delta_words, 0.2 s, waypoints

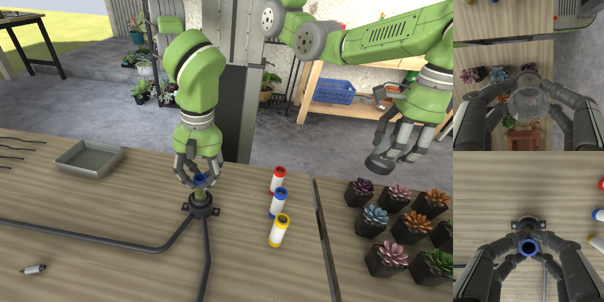R -43 359 338, 0 100 0, 99 0 -17, 4, tips 19 -9 147, 18 10 146, -18 10 146, -18 -10 146. L 381 284 377, 0 100 0, 27 0 96, 35, tips 19 26 146, 18 -26 146, -18 -25 146, -18 26 146. Base. Camera 477, 3 63 78, 100 -5 0

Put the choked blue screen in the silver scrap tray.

R up 16 tipaway 0 close 4t500505498i500493497m500494498r500506497 L right 0 tipaway 0 close 15t499490497i501516495m501516495r501482494 B500500500
